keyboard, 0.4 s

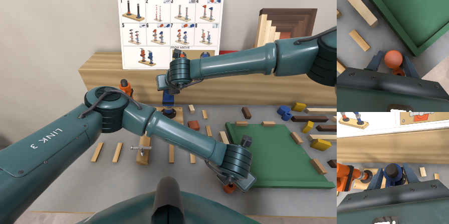R -1 330 494, -17 69 70, 97 1 23, 54. L 210 480 197, 32 91 24, 60 0 -80, 56. Base. Head 0 44. Camera 500, 0 69 72, 100 0 0

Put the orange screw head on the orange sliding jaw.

R> z6 L> x21
